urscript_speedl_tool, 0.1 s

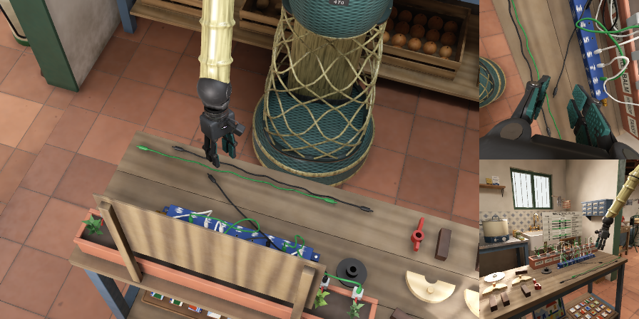R -57 1347 843, 5 97 -23, -78 -11 -61, 44. Base. Camera 2308, 0 85 52, 100 0 0

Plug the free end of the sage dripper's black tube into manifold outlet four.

speedl(in_tool([-0.106, 0.033, 0.156, 0.25, -0.58, -0.14]), a=5)
rq_move(155)
set_base([0.000, 0.000, 0.00])
